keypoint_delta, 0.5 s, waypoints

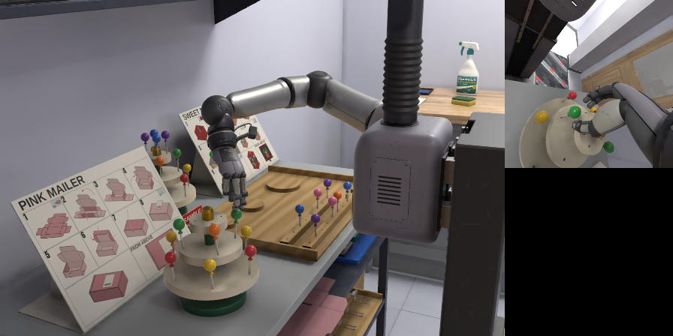R -53 456 1125, -5 100 -1, 32 1 -95, 35, tips 12 16 105, 20 64 105, 5 63 105, -8 34 50. Base. Camera 676, -1 32 95, 100 3 0

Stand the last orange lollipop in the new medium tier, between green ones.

R553510616536501509469500499t500498500i500500500m500502500r500499505
